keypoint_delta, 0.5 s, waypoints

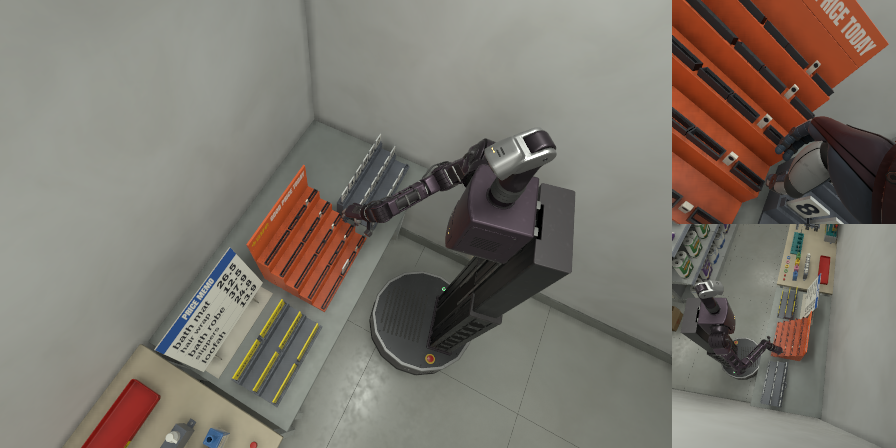R 50 1341 679, -7 100 6, -87 -9 49, 26, tips 13 20 105, 20 59 106, 5 59 106, -9 34 54, -18 33 50. Base. Camera 1483, -1 90 45, 100 1 0

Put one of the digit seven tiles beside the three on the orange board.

R537457692492501500485496504t500500500i500500500m500500500r500500501l501500500 B500500500
